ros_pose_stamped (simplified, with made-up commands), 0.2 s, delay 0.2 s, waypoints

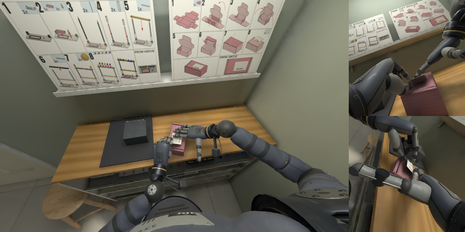R 418 -150 850, 11 6 -99, 46 88 10, 96, tips 122 2 32, 26 144 94, -6 152 102, -18 145 97, -38 123 85. L 413 -38 904, 76 -38 -53, -58 -1 -82, 1, tips 15 -33 124, 16 -55 125, 7 -43 68, -10 -41 61, -21 -40 55. Base. Head -9 49. Camera 125 -12 1422, 65 -10 -75, -15 -99 0
right_pose: {position: {x: 0.4176, y: -0.1496, z: 0.8503}, orientation: {x: 0.240, y: 0.969, z: 0.041, w: 0.047}}
right_gripper: {position: 0.0960}
right_thumb: {thumb_x: 0.1222, thumb_y: 0.0016, thumb_z: 0.0316}
right_index: {index_x: 0.0261, index_y: 0.1438, index_z: 0.0942}
right_middle: {middle_x: -0.0056, middle_y: 0.1518, middle_z: 0.1025}
right_ring: {ring_x: -0.0182, ring_y: 0.1446, ring_z: 0.0974}
right_little: {little_x: -0.0381, little_y: 0.1234, little_z: 0.0846}
left_pose: {position: {x: 0.4127, y: -0.0383, z: 0.9038}, orientation: {x: -0.556, y: 0.677, z: -0.441, w: 0.197}}
left_gripper: {position: 0.0015}
left_thumb: {thumb_x: 0.0151, thumb_y: -0.0327, thumb_z: 0.1244}
left_index: {index_x: 0.0162, index_y: -0.0548, index_z: 0.1251}
left_middle: {middle_x: 0.0067, middle_y: -0.0435, middle_z: 0.0685}
left_ring: {ring_x: -0.0103, ring_y: -0.0410, ring_z: 0.0611}
left_little: {little_x: -0.0215, little_y: -0.0405, little_z: 0.0552}
base: {forward: 0.0000, left: 0.0000, turn_left: 0.000}
head: {pan: -0.152, tilt: 0.852}

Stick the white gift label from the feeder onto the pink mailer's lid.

right_pose: {position: {x: 0.4132, y: -0.1530, z: 0.8357}, orientation: {x: 0.234, y: 0.972, z: 0.010, w: 0.035}}
right_thumb: {thumb_x: 0.1221, thumb_y: 0.0005, thumb_z: 0.0312}
right_index: {index_x: 0.0261, index_y: 0.1438, index_z: 0.0951}
right_middle: {middle_x: 0.0009, middle_y: 0.1317, middle_z: 0.1194}
right_ring: {ring_x: -0.0176, ring_y: 0.1443, ring_z: 0.0982}
right_little: {little_x: -0.0380, little_y: 0.1234, little_z: 0.0846}
left_pose: {position: {x: 0.4142, y: -0.0382, z: 0.9029}, orientation: {x: -0.562, y: 0.672, z: -0.439, w: 0.200}}
left_gripper: {position: 0.0025}
left_thumb: {thumb_x: 0.0153, thumb_y: -0.0331, thumb_z: 0.1239}
left_index: {index_x: 0.0162, index_y: -0.0544, index_z: 0.1251}
left_middle: {middle_x: 0.0066, middle_y: -0.0435, middle_z: 0.0690}
left_ring: {ring_x: -0.0095, ring_y: -0.0402, ring_z: 0.0622}
left_little: {little_x: -0.0211, little_y: -0.0405, little_z: 0.0552}
base: {forward: -0.0002, left: 0.0000, turn_left: 0.000}
head: {pan: -0.150, tilt: 0.850}
